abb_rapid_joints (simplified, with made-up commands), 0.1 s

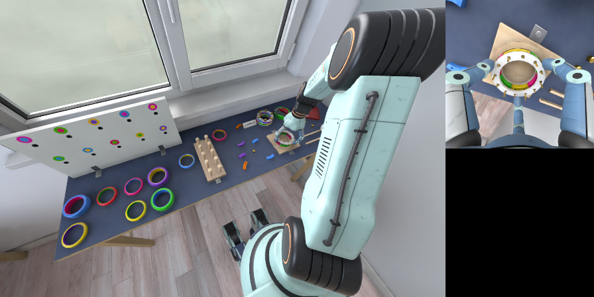R joints 38 26 105 10 41 47, 356 -299 45, 0 0 -100, -5 -100 0, 88, tips 0 -55 147, 46 22 147, -45 22 147. Torso joints 183. Base. Camera 43 183 640, 51 -22 -83, -39 -92 0
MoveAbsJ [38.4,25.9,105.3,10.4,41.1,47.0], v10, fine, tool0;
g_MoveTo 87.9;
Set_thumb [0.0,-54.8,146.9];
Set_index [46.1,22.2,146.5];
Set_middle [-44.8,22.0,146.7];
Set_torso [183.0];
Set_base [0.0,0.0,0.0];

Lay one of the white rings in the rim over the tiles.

MoveAbsJ [38.4,26.4,105.4,10.5,40.5,46.8], v30, fine, tool0;
g_MoveTo 73.0;
Set_thumb [0.0,-45.1,146.2];
Set_index [35.1,14.7,145.5];
Set_middle [-34.1,15.8,145.8];
Set_base [0.0,-0.1,0.0];
